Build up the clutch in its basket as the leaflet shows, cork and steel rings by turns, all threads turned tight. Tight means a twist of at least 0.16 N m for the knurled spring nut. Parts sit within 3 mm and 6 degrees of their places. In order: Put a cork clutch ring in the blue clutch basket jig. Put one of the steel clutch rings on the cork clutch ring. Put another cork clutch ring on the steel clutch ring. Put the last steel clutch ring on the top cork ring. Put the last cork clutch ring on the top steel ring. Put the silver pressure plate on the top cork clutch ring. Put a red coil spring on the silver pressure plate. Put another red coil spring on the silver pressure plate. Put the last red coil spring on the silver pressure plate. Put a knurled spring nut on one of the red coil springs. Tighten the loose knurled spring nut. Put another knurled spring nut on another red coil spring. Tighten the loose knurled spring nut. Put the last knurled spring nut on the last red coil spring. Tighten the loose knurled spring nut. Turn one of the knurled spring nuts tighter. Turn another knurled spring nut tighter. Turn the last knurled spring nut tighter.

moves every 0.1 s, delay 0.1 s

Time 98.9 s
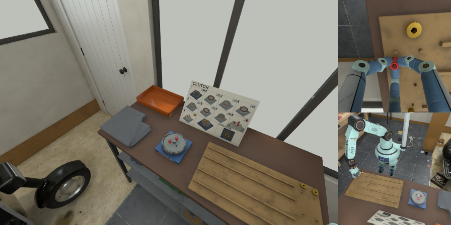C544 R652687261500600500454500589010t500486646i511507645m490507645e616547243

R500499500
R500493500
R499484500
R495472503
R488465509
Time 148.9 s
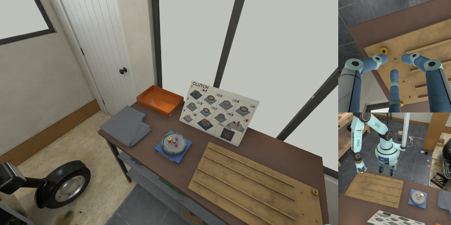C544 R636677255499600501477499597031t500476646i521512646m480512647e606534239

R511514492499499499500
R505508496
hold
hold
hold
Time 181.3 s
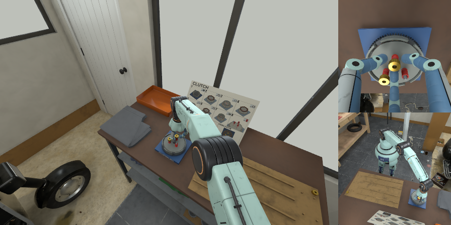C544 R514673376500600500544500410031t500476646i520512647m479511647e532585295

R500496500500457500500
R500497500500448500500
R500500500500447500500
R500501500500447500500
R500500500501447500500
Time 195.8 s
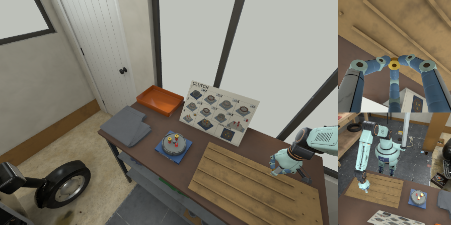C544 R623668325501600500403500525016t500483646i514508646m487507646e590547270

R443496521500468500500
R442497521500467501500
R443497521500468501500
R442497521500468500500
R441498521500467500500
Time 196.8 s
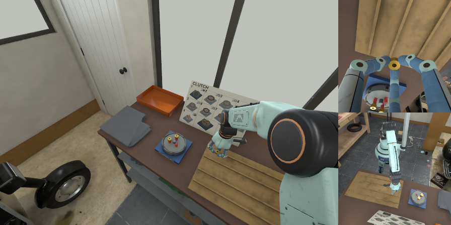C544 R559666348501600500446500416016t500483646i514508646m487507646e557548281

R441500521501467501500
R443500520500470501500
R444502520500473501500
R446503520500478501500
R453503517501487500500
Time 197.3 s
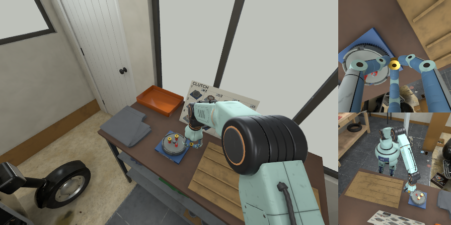C544 R527666359500600499498499400016t500483646i514508646m487507646e540558287

R460504514501493500500
R471503510i479489487m518487488
R482502507500499501500
R492501503
hold
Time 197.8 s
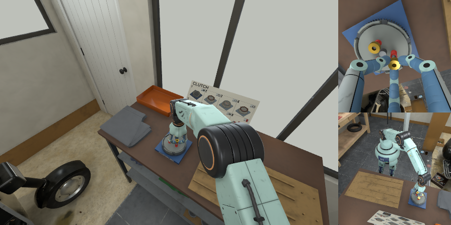C544 R513668364500600500505500400016t500483646i514508646m486507646e532566289

hold
hold
R501504500
R500508500
R500508500
R500506500
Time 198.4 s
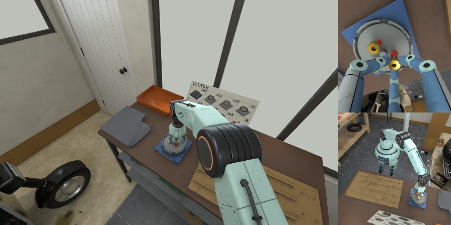C544 R513670364500600500505500400016t500483646i514508646m486507646e532567290

R500505500i480489487m519489487
R500504500
hold
hold
R500501500500525500500t500514493i483490490m517489490
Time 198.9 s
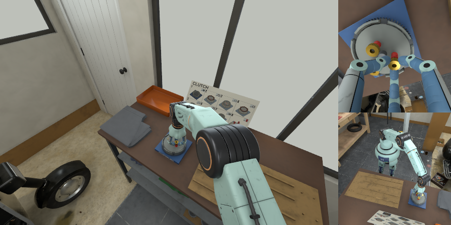C544 R513672364500600500505500400016t500483646i514508646m486507646e532568290

R500501500500550500500t500513494i485490491m516490491
R500501501500559500500t500512495i485491492m514491492
R500501501499559500500t500511495i486492492m513491492
R500501501499559501500m513491493
R500502501500559500500i487493493m512491493
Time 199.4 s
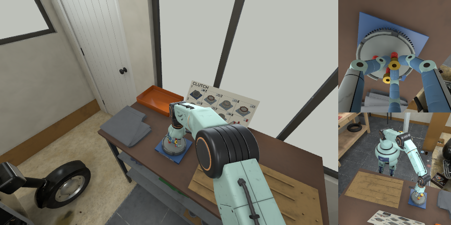C544 R513672364500600500415500447017t500483646i514508646m486508646e532568290

R500501501500558500500t500510495
R501501501499558500500
R501502501499559501500m511492494
R501501501500559500500i487493493
R501501500500559500500
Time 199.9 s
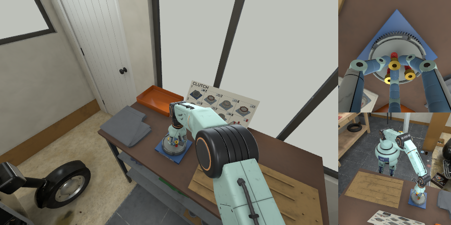C544 R513672365500600500415500553017t500483646i515508646m486508646e532569290

R501502500500558500500
R501501500499558501500
R501501500499559501500
R501501500500559500500
R501501500500559500500
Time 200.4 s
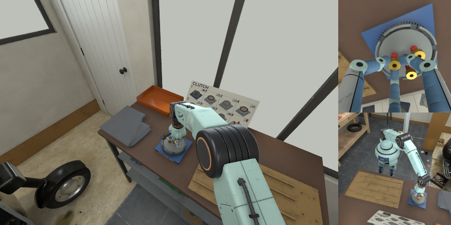C544 R513672364500600500510500599017t500483646i515508646m487508646e532569290

R501501500499560500500
R501501500499559500500
R500502500500559500500t500509496i486494493m510491494
R500501499500558500500
R500501499500558500500
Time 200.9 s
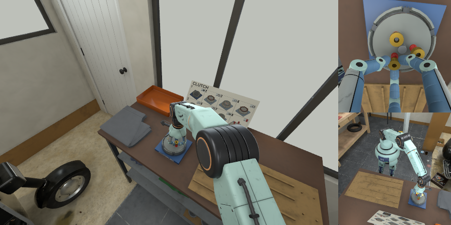C544 R513672364500600500594500533017t500482646i514508646m486507646e532569290

R500502500500559500500
R500501500500559501500
R500501500499559501500
R500501500499559500500
R500502500499554500500t500508497i491496496m508494496
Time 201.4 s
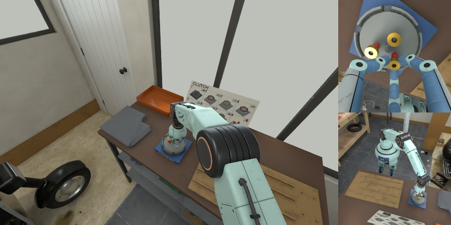C544 R513672364499600500571500430017t500482646i514508646m486507646e532568290

R500501500500534500500t500503499i497498499m503498499
R500501500500512500500t500499500i501500500m499500500
Rt500497500i503502500m498501500
Rt500496500i504502500m497502500
Ri503502500
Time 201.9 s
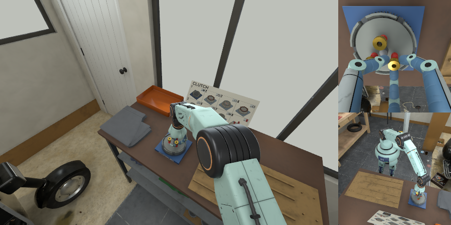C544 R513672364499600500546500411023t500479646i517509646m483508647e532568290

Rt500499500i503502500m497502500
Rt500499500m497502500
R500500500500496500500m498502500
R500498500500475500500i501501500
R500497500501453499500
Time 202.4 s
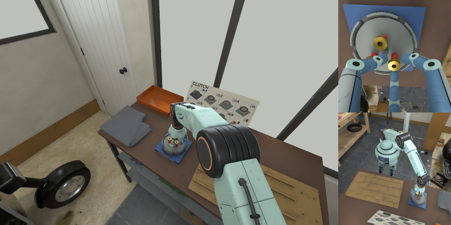C544 R513672364499600500560500420030t500477646i520511646m480511647e533568290

R500497500501443499500
R500499500500441500500
R500500500500440500500
R500500500500442500500
R500500500500442500500
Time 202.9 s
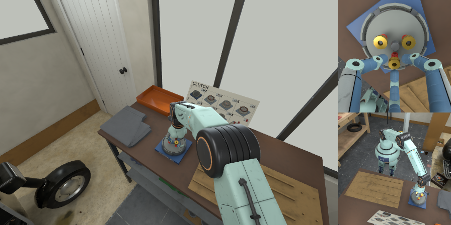C544 R513671364500600500598500518030t500477646i520512646m480511647e532568290

R500500500500441500500
R500500501501441500500
R500500501501442500500
R500500500500442500500
R500500500500441500500
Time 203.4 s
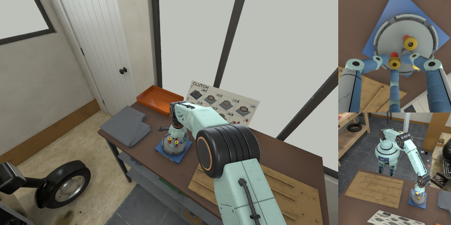C544 R513671364500600500526500597030t500477646i520512646m480511647e532568290

R500500500500441500500
R500500500501442500500
R500500500501442500500
R500500500500441499500
R500500500500441499500
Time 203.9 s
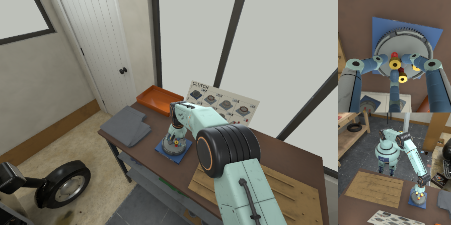C544 R513671364500600500425500566030t500477646i520512646m480511647e532568290

R500500500500441500500
R500500500501441500500
R500500500501442500500
R500500500500441500500
R500501500500441499500
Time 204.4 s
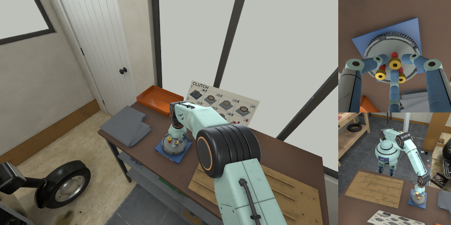C544 R513671364500600500408500461030t500477646i520512646m480511647e532568290

R500501500501440499500
R500500500501441500500m501500500
R500501500500442500500t500504499i496497499m505497498
R500503500500445500500t500504500i497498500m504498500
R500503500500465500500t500504500i497498500m504498500
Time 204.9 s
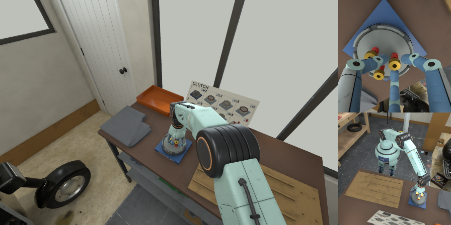C544 R513672364500600500494500400024t500480646i518510646m483510646e532569290

Rt500503501i497498501m503498501
Rt500504500i497498500m499500500
Rt500499500i496498500m499501500
R500500500500500500500t500499500i498499500
Rt500505498i496497498m507496497
R500500500t500509497i491495495m511494495
Rt500506498i494497497m508496497
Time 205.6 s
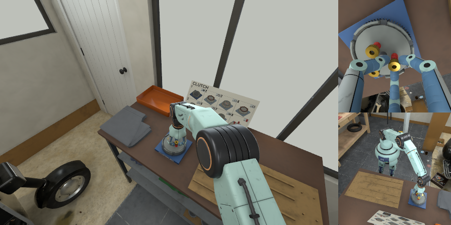C544 R513672364500600500504500400018t500483646i514508646m484509646e532569290

Rt500506498i493496497m508496497
Rt500507497i492495496m509495496
Rm510494495
Ri491495495m511494495
R500500500500504500500t500508497i491494495
R500500500500525500500
R500500500500547500500t500508496m511494495
R500500500500557500500t500509496i489495494m511493494
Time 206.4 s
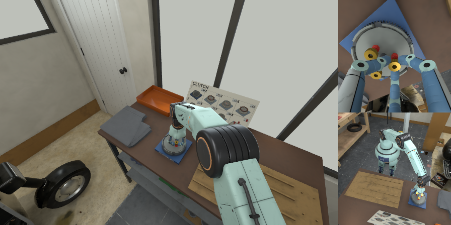C544 R513672364500600500467500406017t500484646i515507646m485510646e532568290

R500500500500558500500t500509495i487494493m512491493
R500500500499559500500t500509495
R500500500499559501500
R501500500500559500500i486494493
R501500500500558500500
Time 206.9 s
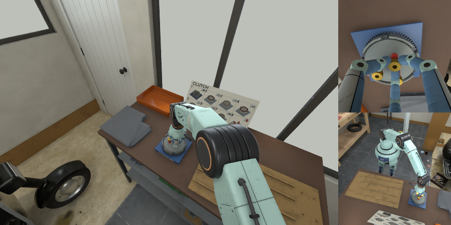C544 R513672364500600500401500488017t500484646i515508646m486510646e532568290

R500500500500558500500t500509496i487495493
R501500501499559500500
R501500501499559501500
R501500500500558501500
R501500500500560500500i485495493m510490494
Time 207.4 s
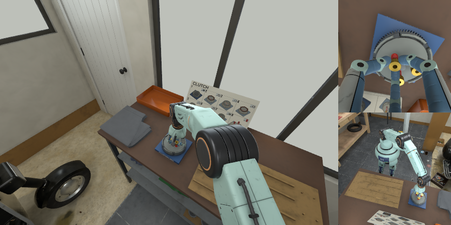C544 R513672364500600500446500584017t500484646i515508646m486510646e532569290

R501500501499559500500
R501500501499559500500
R501500500500559500500
R501500500500559500500
R501500500500559500500
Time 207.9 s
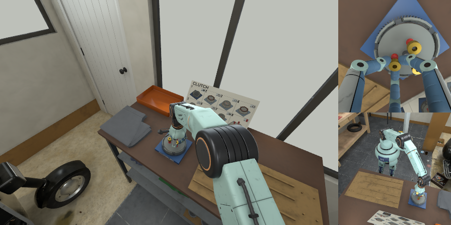C544 R513672364500600500553500585017t500484646i515508646m486509646e532569290

R501500500500559500500
R501500500500559500500
R502500500500559501500
R501500500499559501500
R501500500499558500500
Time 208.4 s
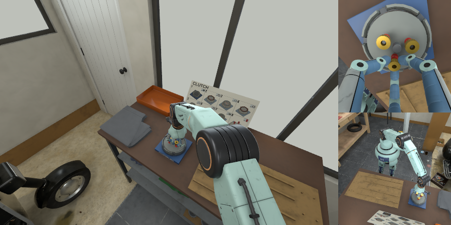C544 R513672364499600500599501488017t500483646i514508646m485508646e533569290

R501500500500558500500
R501500499500559500500
R501500499499556500500t501508497i490497496m509494496
R500500500499533500500t500503499i497499499m503498499
R500500500500511500500t500499500i501501500m499501500
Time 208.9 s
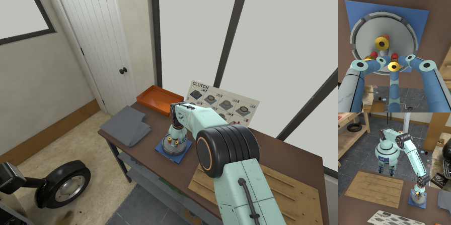C544 R513672364499600500548500412018t500483647i514508646m484509647e533569290

Rt500497500i503502500m498501500
Rt500495500i504502500m496502500
Ri503502500
Ri503502500
hold
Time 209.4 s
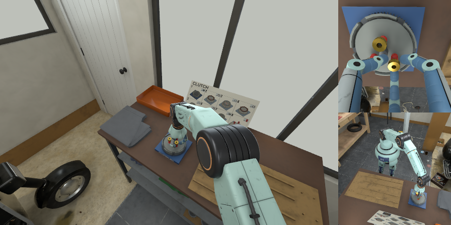C544 R513673364499600500546500411028t500477647i518510646m480511647e533569290

R500499500500496500500i502501500
R500498500500475500500
R500497500500453500500t500499500
R500497500501444500500m500501500
R500499500501442500500
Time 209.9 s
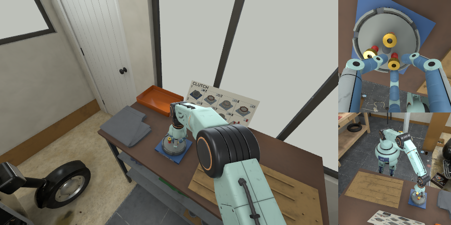C544 R513671364499600500588501453030t500477647i520511646m480511647e533568290

R500500500500442499500
R500501500500441499500
R500500500500441500500
R500500500500442500500
R500500500501440500500
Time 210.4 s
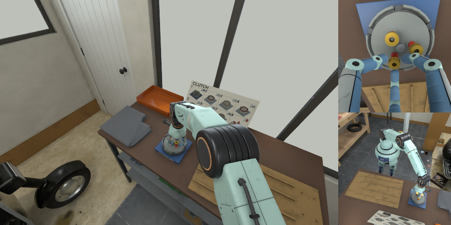C544 R513671364500600499581500559031t500476647i520511646m480512647e532569290

R500500500501441500500
R500499500500442500500
R500500500500442500500
R500501500500441500500
R500500500500442500500
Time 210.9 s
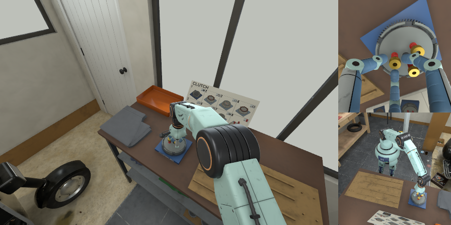C544 R513672364500600500481500598031t500476647i520511646m480512647e532568290

R500500500500442499500
R500500500501441499500
R500500500501441500500
R500500500500442500500
R500500500500441500500
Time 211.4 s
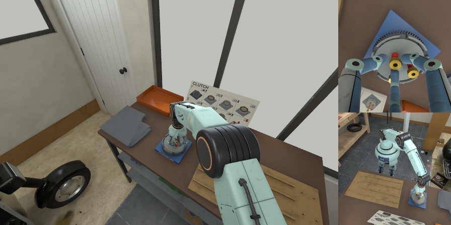C544 R513671364500600500403500526031t500476647i520511646m480512647e532568290

R500500500500442500500
R500500500501441499500
R500500500501442499500
R500500500500442500500
R500501500500441500500t500501500m501499500
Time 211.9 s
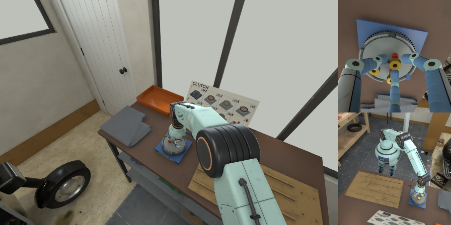C544 R513671364500600500434500425031t500476647i520511646m480512647e532568290

R500502500501440500500t500504499i496498499m505496498
R500503500501446500500t500505500i497498500m504497500
R500502500500467500500t500505500i497498500m504498500
R500501500500488500500t500504501i497499501m499501501
Rt500505500i497498501m499501500
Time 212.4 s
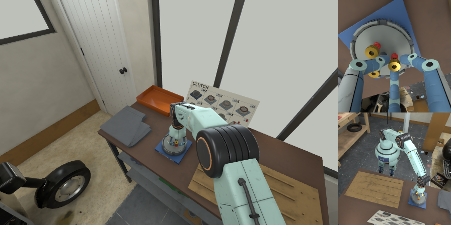C544 R513672364499600500505500400022t500482647i517509646m483509647e533569290

Rt500499500i496498501
Ri495497500
Rt500504498i497498498m504498498
Rt500509497i492496495m509495496
hold
Rt500508497i491495495m509495496
Rt500508497m509495496
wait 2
R500500500500525500500
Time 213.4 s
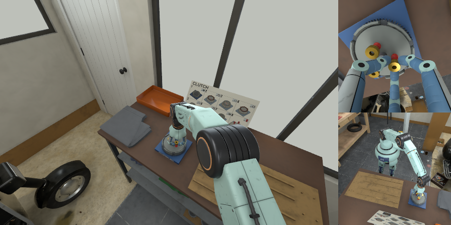C544 R513673364499600500505500400018t500484647i514508646m484509646e532569290

R500500499500550500500
R500500499499558500500t500509496i490495495m509494496
R500500500499558500500t500510496i488494494m510493495
R500500500499558500500t500511495i487494493m511492494
R500500500500560500500i486493493m512491494
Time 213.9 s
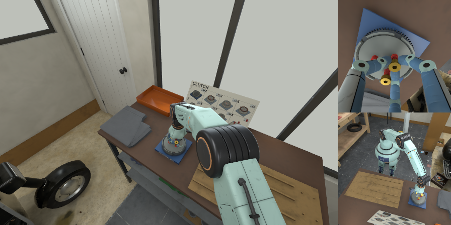C544 R513673364500600500423500437017t500485647i514508647m485511646e532569290

R500500500500559500500
R500500501500559500500i487494493
R500500501499559501500
R500500501500558501500
R500500501500558500500
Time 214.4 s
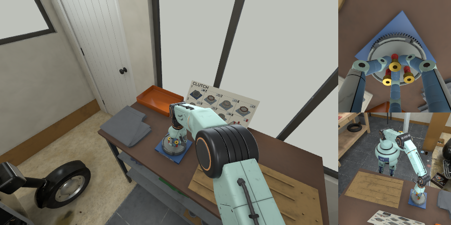C544 R513673364500600500410500543017t500485647i515508647m486511646e532569290

R500500501499559500500
R501500501500558501500i485495493m509491494
R501500501500558500500
R501500501500559500500
R501500501500559500500
